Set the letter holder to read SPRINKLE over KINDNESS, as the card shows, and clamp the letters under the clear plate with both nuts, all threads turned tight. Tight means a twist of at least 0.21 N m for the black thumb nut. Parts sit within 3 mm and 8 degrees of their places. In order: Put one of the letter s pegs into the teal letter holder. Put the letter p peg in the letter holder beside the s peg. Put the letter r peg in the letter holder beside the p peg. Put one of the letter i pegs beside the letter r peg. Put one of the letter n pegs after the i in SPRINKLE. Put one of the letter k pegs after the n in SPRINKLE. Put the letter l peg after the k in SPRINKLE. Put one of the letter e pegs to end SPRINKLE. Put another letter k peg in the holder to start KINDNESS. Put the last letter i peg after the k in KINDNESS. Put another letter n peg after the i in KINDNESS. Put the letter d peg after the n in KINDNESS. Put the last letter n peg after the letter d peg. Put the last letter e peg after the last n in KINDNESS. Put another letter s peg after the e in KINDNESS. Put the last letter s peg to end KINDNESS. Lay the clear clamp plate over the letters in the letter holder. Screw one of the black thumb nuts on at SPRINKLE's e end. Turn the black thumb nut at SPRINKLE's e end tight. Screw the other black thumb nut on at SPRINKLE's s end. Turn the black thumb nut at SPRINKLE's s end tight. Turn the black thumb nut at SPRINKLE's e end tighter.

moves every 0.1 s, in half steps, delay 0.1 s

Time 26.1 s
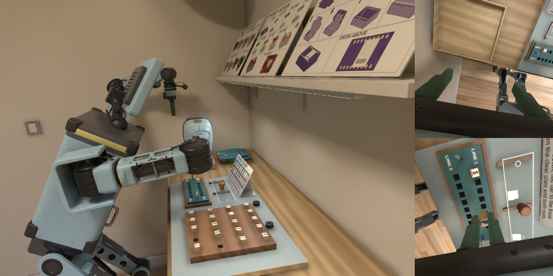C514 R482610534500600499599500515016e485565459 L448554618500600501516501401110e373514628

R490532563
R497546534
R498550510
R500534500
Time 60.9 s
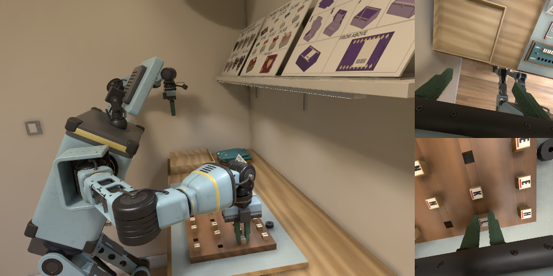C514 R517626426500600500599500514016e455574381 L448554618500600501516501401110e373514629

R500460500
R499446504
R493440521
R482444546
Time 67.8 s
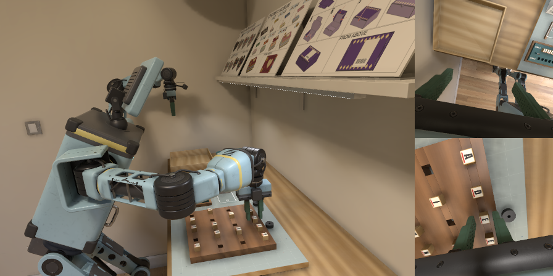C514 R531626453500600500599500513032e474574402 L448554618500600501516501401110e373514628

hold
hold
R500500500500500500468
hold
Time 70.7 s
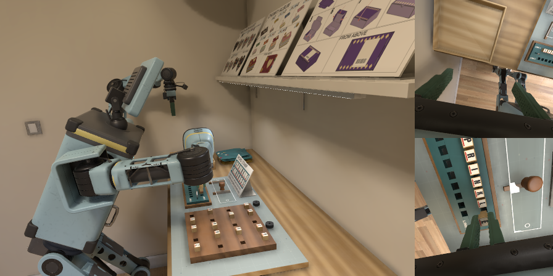C514 R485620512500600500599500515016e486567435 L448554618500600501516501401110e373514628

hold
hold
hold
hold
R500504500
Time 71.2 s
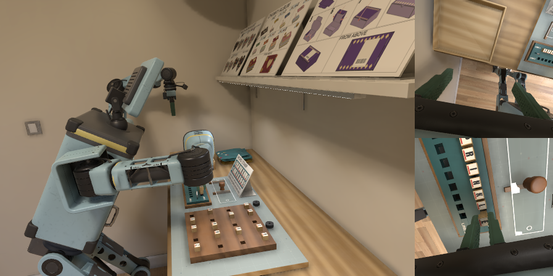C514 R485620512500600500599500515016e486567435 L448554618500600501516501401110e373515628

R500508500500502500500
R498512500
R498516500
R500524500
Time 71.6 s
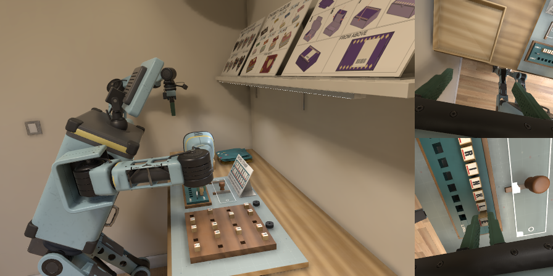C514 R485622512500600500599500514016e486568435 L448554618500600501516501401110e373515628

R500526500500500500516
R500516500
hold
hold
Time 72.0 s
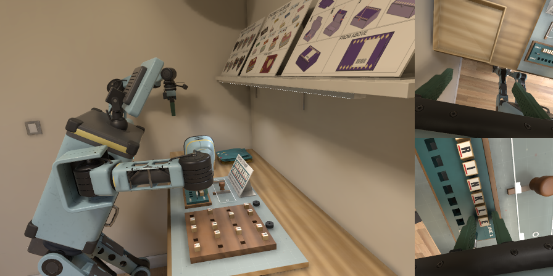C514 R485626512500600500599500514032e486571435 L448554618500600501516501401110e373515628

R500498500
R500488500
R500476500
R500460498
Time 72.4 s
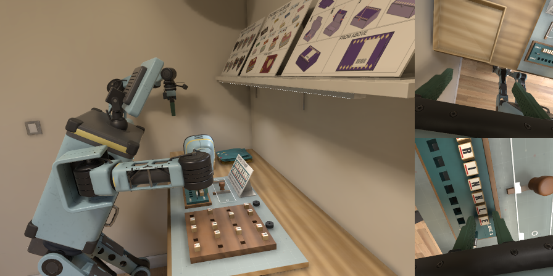C514 R485624512500600500599500514032e486570435 L448554618500600501516501401110e373515628

R503452494
R512458478
R522472453
R532486426e483494426
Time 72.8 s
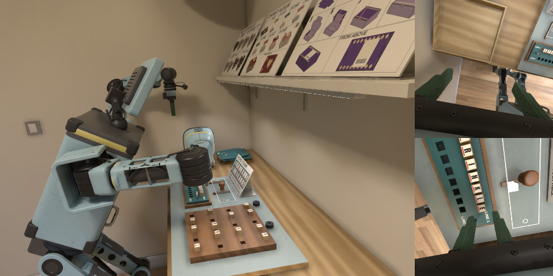C514 R487615507501600500599500514032e485566430 L448554619500600501516501401110e373515628

R537494409e477496417
R540498401e471504414
R542500401e467504418
R542500403500502500500
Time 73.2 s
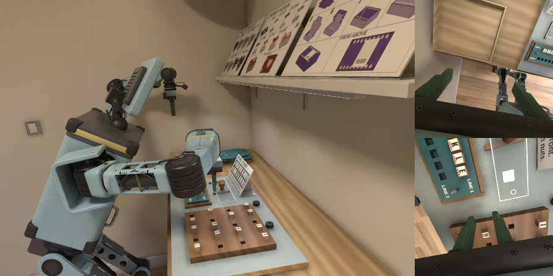C514 R496614485500600500599500514032e478566411 L448554618500600501516501401110e373514628

R542500403
R542500401
R542500401
R542504401
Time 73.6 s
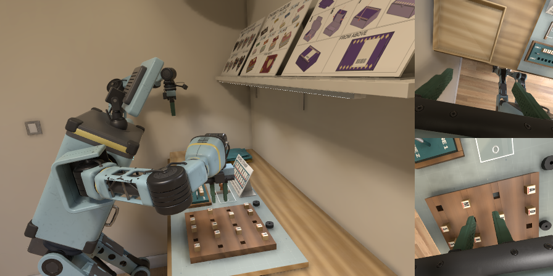C514 R505614464500600500599500513032e469568396 L448554618500600501516501401110e373514628

R542506403e463500455
R541512407
R538520415
R526528439
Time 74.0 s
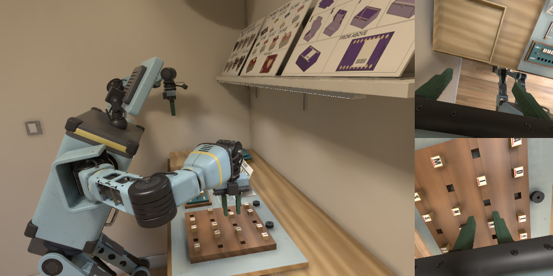C514 R512616445500600500599500513032e463569389 L448554618500600501516501401110e373514628

R514528466
R506518487
hold
hold
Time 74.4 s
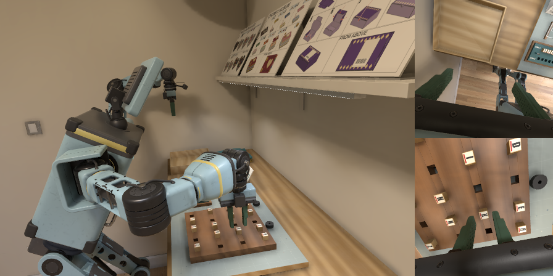C514 R515621439500600500599500513032e460572386 L448554618500600501516501401110e373514629

hold
R498516502
R498528502
R500528500
R500520500
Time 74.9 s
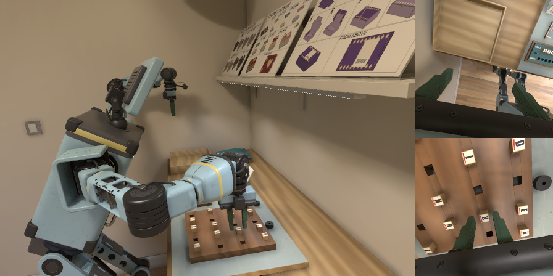C514 R515624439500600500599500513032e460573385 L448554618500600501516501401110e373514628

hold
R500502500
R500500500500500500468
hold
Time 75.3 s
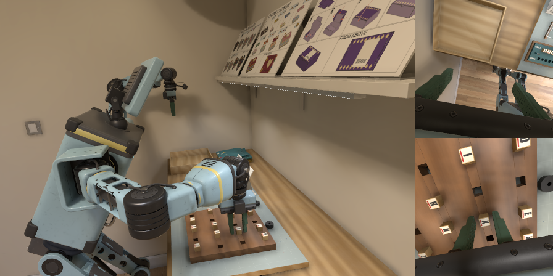C514 R515627439500600500599500513032e460574385 L448554618500600501516501401110e373514628

hold
hold
R500498500
R500488500
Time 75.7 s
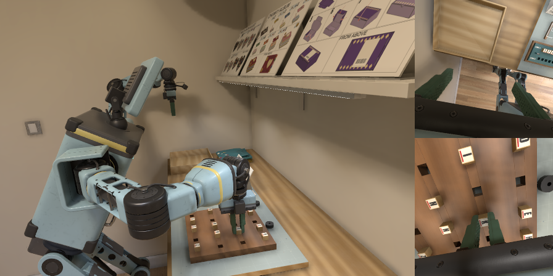C514 R515627439500600500599500513016e460574385 L448554618500600501516501401110e373514628

R500476500
R500460500
R499446504
R491440521e507474507
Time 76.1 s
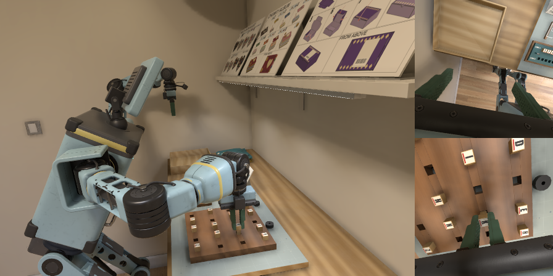C514 R515620439500600500599500513016e460571386 L448554618500600501516501401110e373514628

R481446544e516472517
R471462568
R462478587
R458490595
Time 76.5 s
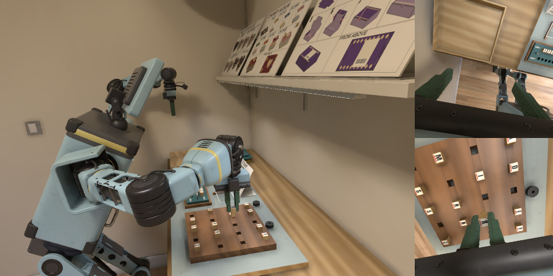C514 R510610450500600500599500513016e465567391 L448554618500600501516501401110e373515628

R456498596
R456500596e538488553
R456500596e537484559
R458500597e538490565
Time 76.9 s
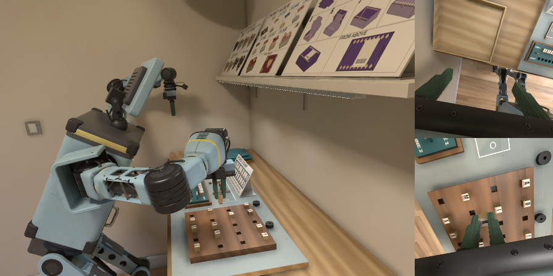C514 R501609472500600500599500513016e474565403 L448554618500600501516501401110e373514628

R456502596e537494571
R456500596500498500500e534488576
R458498597e531488582
R458500597502498500500e526492587
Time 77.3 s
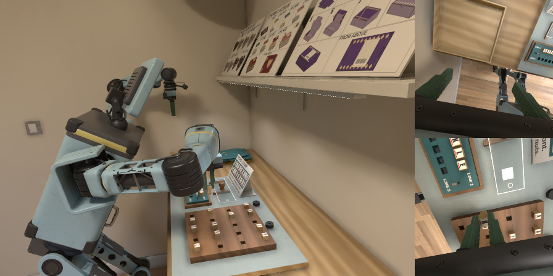C514 R491609493501600499599500514016e482562421 L448554618500600501516501401110e373515628

R458500597e522492589
R458500597e515490594
R456500596e511494597
R456500596e505496596
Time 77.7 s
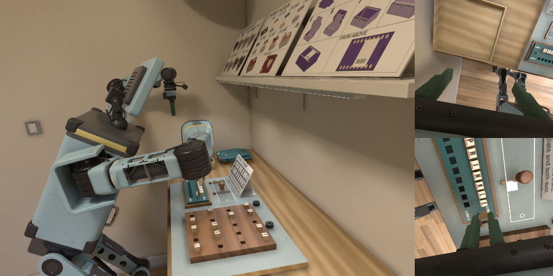C514 R482609515500600500599500515016e485560441 L448554618500600501516501401110e373514628

R456500596500498500500e498496601
R458502595e491492596
R459506593
R465518577
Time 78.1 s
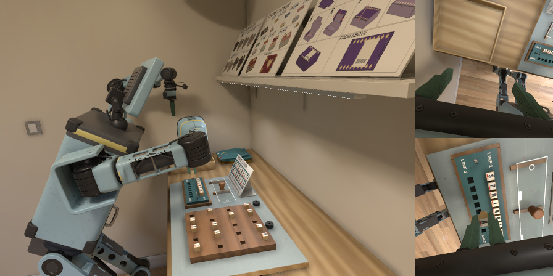C514 R473610536500600499599500516016e484559463 L448554618500600501516501401110e374515628

R475530557
R487546528
R496552510
R500534500
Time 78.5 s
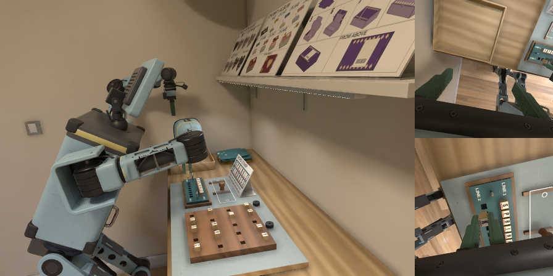C514 R468617546500600499599500515016e482565472 L448554618500600501516501401110e373515628

hold
hold
hold
R502504500500502500500
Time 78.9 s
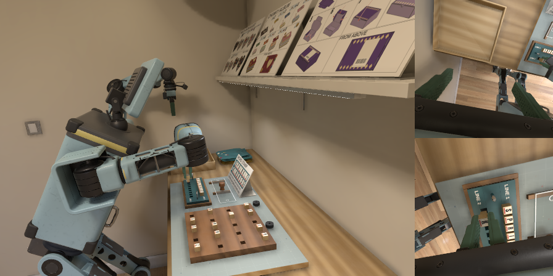C514 R468620546500600500599500516016e483565471 L448554618500600501516501401110e373515628

R502508502500504500500
R500510502
R500510502
R500514500
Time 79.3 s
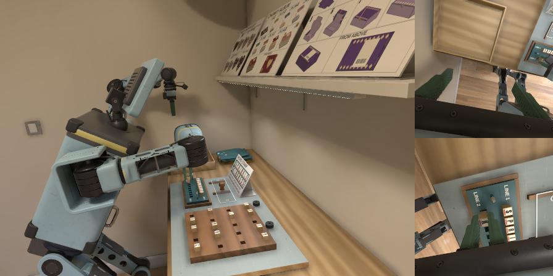C514 R468622547500600500599500514016e483566472 L448554618500600501516501401110e373515628

R500518500e500504500
R500520500e500504500
R500518500500500500516
hold
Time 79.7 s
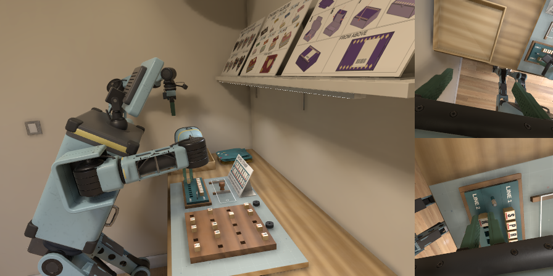C514 R468626547500600500599500514016e483568472 L448554618500600501516501401110e373514628

R500502500
hold
R500498500
R500488500
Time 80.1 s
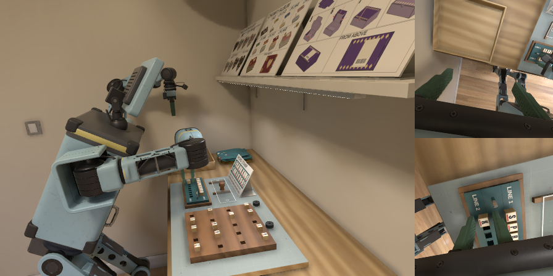C514 R468626547500600500599500514032e483568472 L448554618500600501516501401110e373514628

R500474500
R500460500
R503452496
R514458476
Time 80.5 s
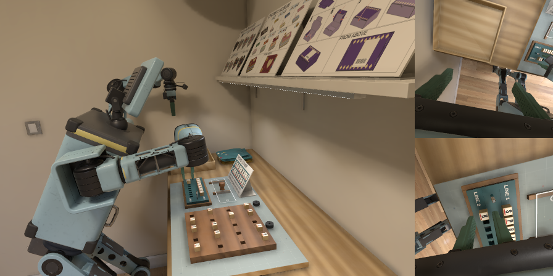C514 R468618547500600500599500514032e482564471 L448554618500600501516501401110e373514628

R526472452
R538484427e516486424
R549494411
R552498403
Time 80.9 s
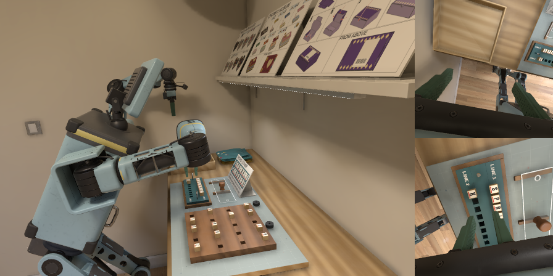C514 R476614532500600500599500514032e485562456 L448554618500600501516500401110e374515628

R550498403
R550502403
R552502403e491504405
R552500403e484500408
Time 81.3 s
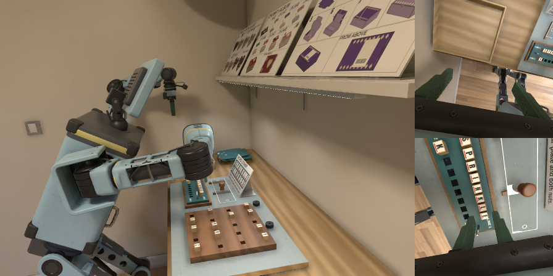C514 R488614510500600500599500514032e485564433 L448554618500600501516501401110e373515628

R552500403500502500500e480506412
R552502403e476510413
R552500405e472508421
R552500405e471506430
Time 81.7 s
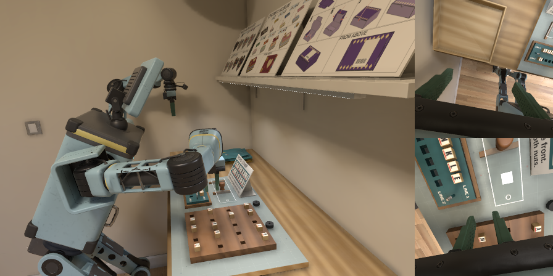C514 R499614488500600501599500513032e480565414 L448554618500600501516501401110e373515628

R552504405e468506434
R550514405e469508442
R547520412
R532528438
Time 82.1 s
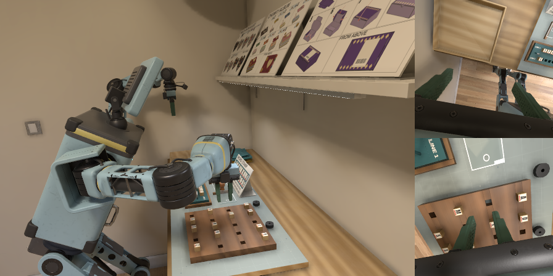C514 R510617468500600501599500513032e473568401 L448554618500600501516501401110e373514629

R515530468
R506518489
R503506496
hold
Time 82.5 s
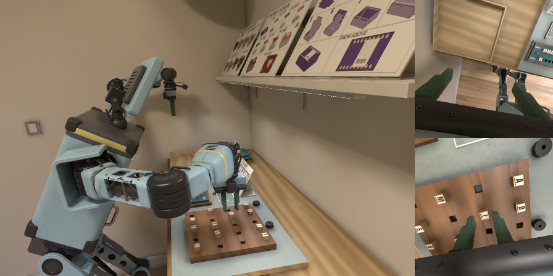C514 R512621463500600500599500513032e471570398 L448554618500600501516501401110e373514629

hold
R500514502
R500528502
R500528502
R500520500500498500500
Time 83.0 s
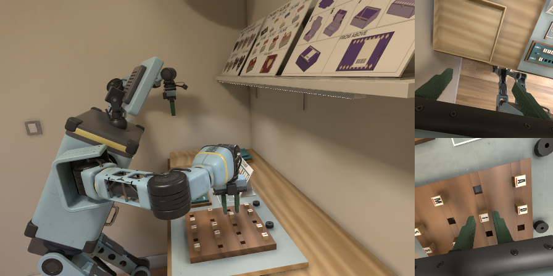C514 R512625463500600500599500513032e471572398 L448554618500600501516501401110e373514629

R500510500
hold
hold
R500500500500500500468
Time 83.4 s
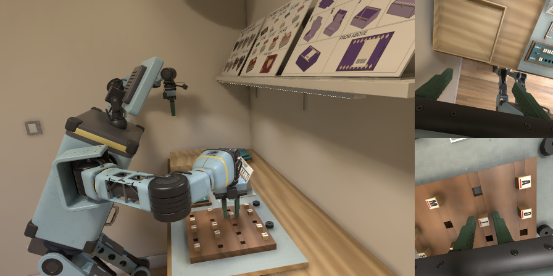C514 R512627464500600500599500514032e471572398 L448554618500600501516501401110e373514629

hold
hold
hold
hold
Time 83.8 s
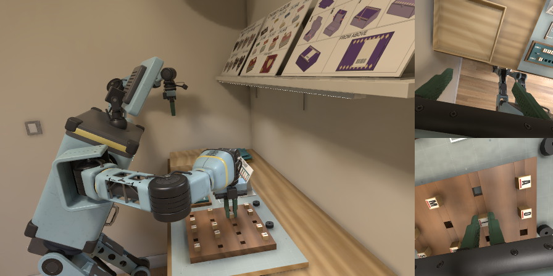C514 R512627464500600500599500514016e471572398 L448554618500600501516501401110e373514629

hold
R500494500
R500484500
R500468500
R500452500
R494442509
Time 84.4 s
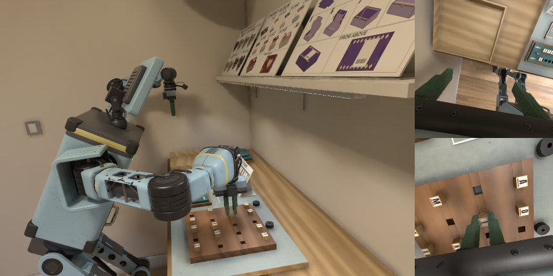C514 R512622463500600500599500514016e471570398 L448554618500600501516501401110e373514629

R485442528e511468520
R474454550
R460470571
R454484584
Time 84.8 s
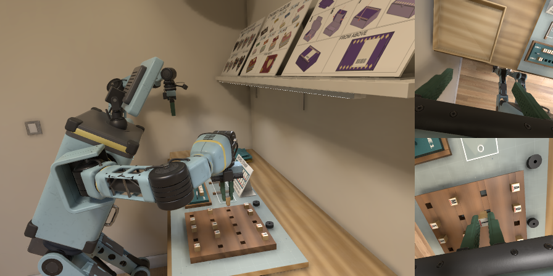C514 R509611469500600500599500514016e473565402 L448554618500600501516501401110e373514628

R451494587e529488557
R451500587e528486563
R450500587e525488569
R450500587e524492575
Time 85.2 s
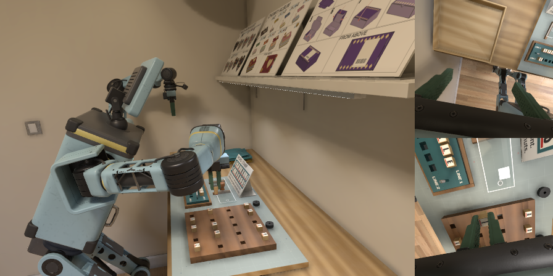C514 R497609491500600500599500514016e481562419 L448554618500600501516501401110e373514628

R451500587500498500500e522494578
R451500589e518492580
R451500589e513490583
R450500587e509494584
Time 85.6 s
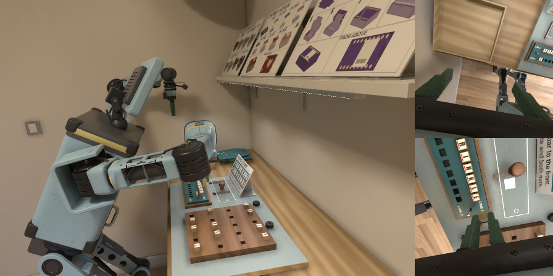C514 R486609511500600500599500515016e485560437 L448554618500600501516501401110e373514628

R452500585e503490584
R451502587
R451502587502498500500
R457510578
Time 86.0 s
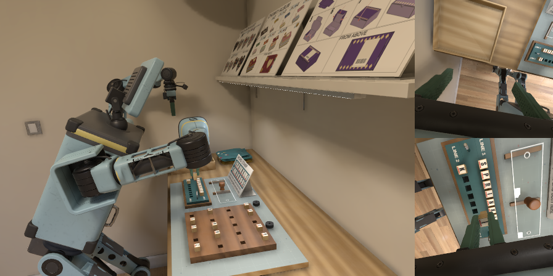C514 R475609530500600499599500515016e485559457 L448554618500600501516501401110e373514628

R466524561
R478540537
R492552515
R500544502e502514502
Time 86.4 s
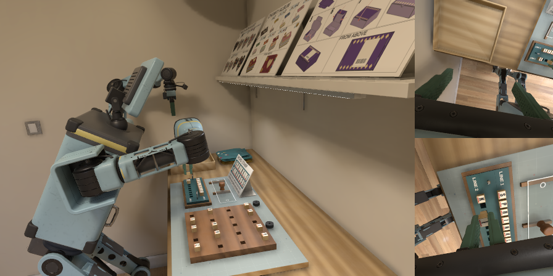C514 R469616542500600500599500516016e484563466 L448554618500600501516501401110e373515628

R500520498e500502502
Re500500500
R500500500
hold
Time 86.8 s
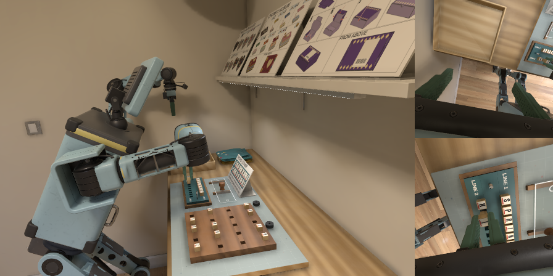C514 R469620541500600500599500516016e484564466 L448554618500600501516501401110e373514628

R500500500500502500500
R500506500500506500500
R500510500
R500510500
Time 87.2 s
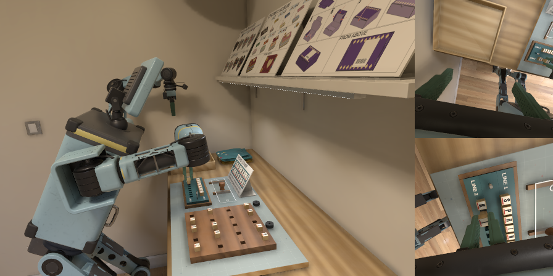C514 R469621541500600500599500513016e484564466 L448554618500600501516501401110e373514628

R500512500
R500518500
R500520500
R500518500
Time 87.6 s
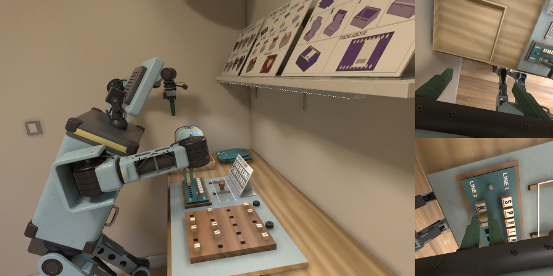C514 R469624542500600500599500513016e484566466 L448554618500600501516501401110e373514628

R500514500500500500516
hold
hold
hold
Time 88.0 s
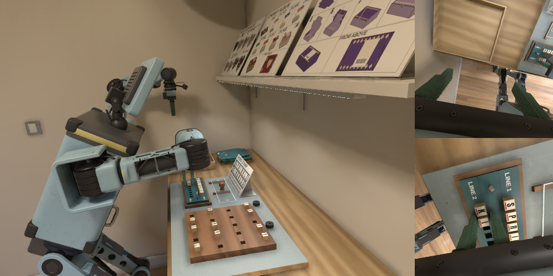C514 R469627542500600500599500513032e484567466 L448554618500600501516501401110e373514628

R500494500
R500482500
R500466500
R500452500
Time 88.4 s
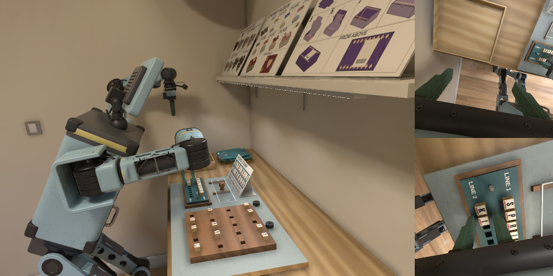C514 R469624542500600500599500513032e484565466 L448554618500600501516501401110e373514628

R504454488
R512464465
R518478440e510482441
R525490419
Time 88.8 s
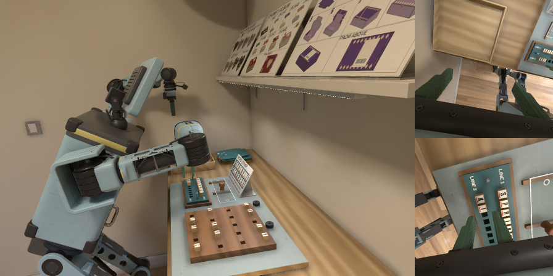C514 R471615536500600500599500513032e485561459 L448554618500600501516501401110e373515628

R529496407
R530498403
R528500401
R528502403e488502399
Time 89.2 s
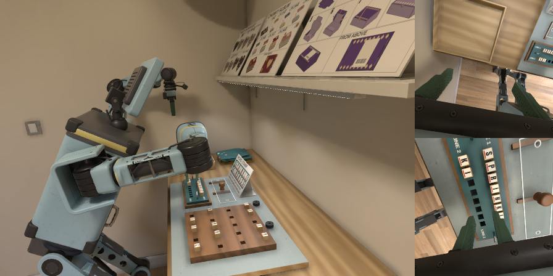C514 R477614516500600501599500513032e485562437 L448554618500600501516500401110e373515628

R530500403e481500406
R530500403e475504405
R530500403e469506406
R530500403
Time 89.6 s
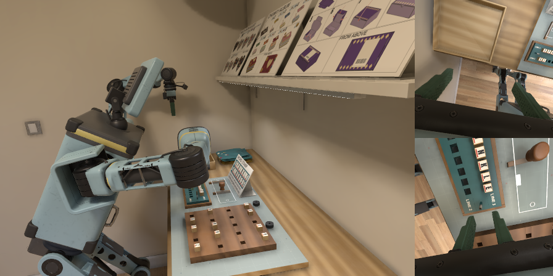C514 R483614494500600501599500513032e480563415 L448554618500600501516500401110e373515628

R530500403
R528500403
R528500403
R530504403
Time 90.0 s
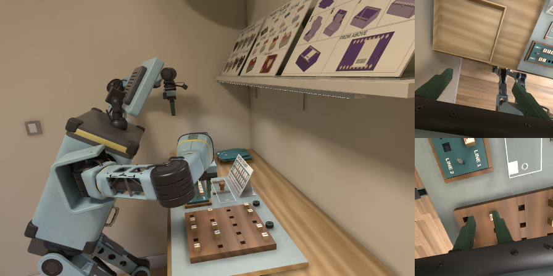C514 R489614473500600501599500513032e469566396 L448554618500600501516500401110e373515628

R529512407e447510437
R528518411e448508445
R522524429
R511530457
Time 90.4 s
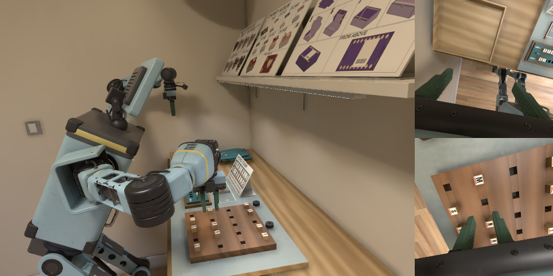C514 R495617453500600501599500513032e458569384 L448554618500600501516501401110e373514628

R507524481
R503510494
hold
hold
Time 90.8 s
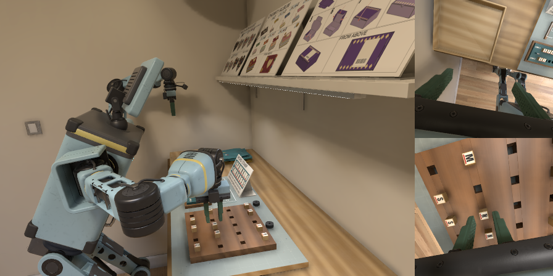C514 R496621449500600500599500513032e457570383 L448554618500600501516501401110e373515628

hold
R500514502
R500528502
R500528500
